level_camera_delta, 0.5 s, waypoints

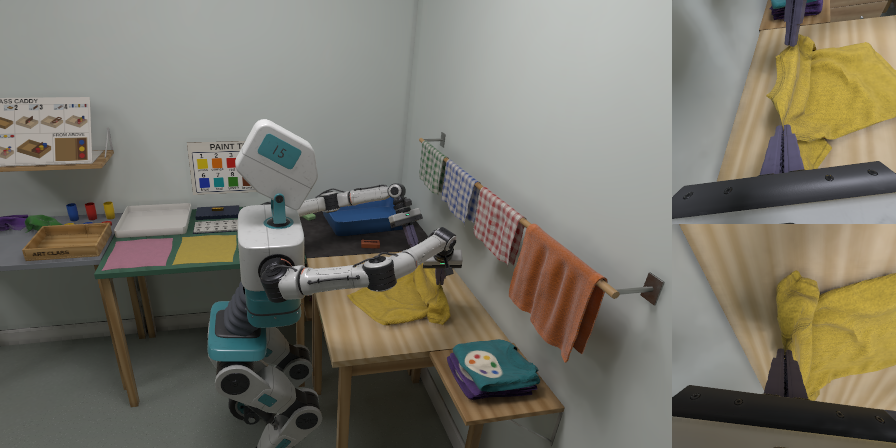R 399 911 1418, 14 89 43, -99 10 12, 2. L 348 914 1641, 31 82 -48, -90 10 -42, 2. Base. Camera 1024, 1 44 90, 100 -2 0

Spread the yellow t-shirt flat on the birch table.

R448414483516498502503 L452422490490499499498 B500500500
